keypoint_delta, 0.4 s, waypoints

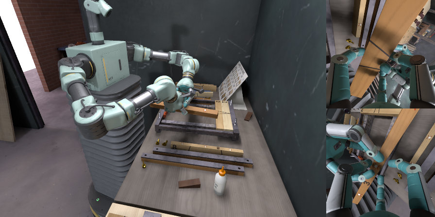R 66 428 786, 29 72 63, -30 69 -65, 44, tips 0 -31 147, 25 14 146, -26 15 147. L 77 425 806, -27 65 -71, 65 -42 -63, 50, tips 0 29 144, 40 -23 147, -23 -6 143. Base. Camera 663, -1 48 88, 100 3 0

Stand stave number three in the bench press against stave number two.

R483473465502497501498503495t500501500i501500500m500500500 L506497504494513514510497494t500492498i472518491m514497496 B500500500
